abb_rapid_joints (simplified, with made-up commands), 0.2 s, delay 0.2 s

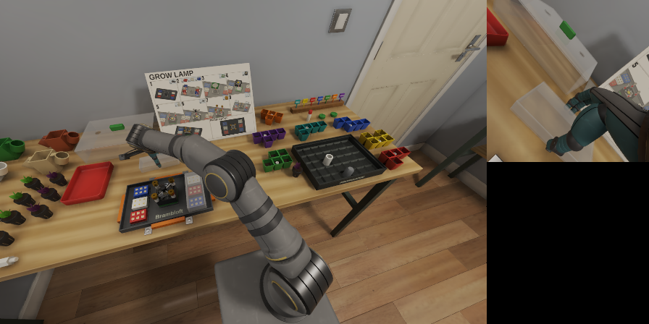R joints -26 47 20 59 -44 51 53, 579 333 27, -1 0 -100, 100 7 -1, 54, tips 13 4 105, 18 71 106, 3 70 106. Torso joints 398. Base. Camera 16 139 549, 65 -18 -74, -26 -96 0
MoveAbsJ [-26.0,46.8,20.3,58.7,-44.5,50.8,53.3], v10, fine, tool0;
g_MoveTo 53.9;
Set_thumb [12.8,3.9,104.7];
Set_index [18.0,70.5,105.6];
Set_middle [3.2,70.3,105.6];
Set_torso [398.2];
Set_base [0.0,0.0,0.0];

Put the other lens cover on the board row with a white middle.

MoveAbsJ [-25.9,46.6,20.6,57.5,-44.0,52.0,52.3], v30, fine, tool0;
g_MoveTo 38.6;
Set_thumb [13.6,22.2,103.6];
Set_index [17.2,59.9,104.4];
Set_middle [3.4,64.4,104.4];
Set_base [0.0,0.1,0.0];
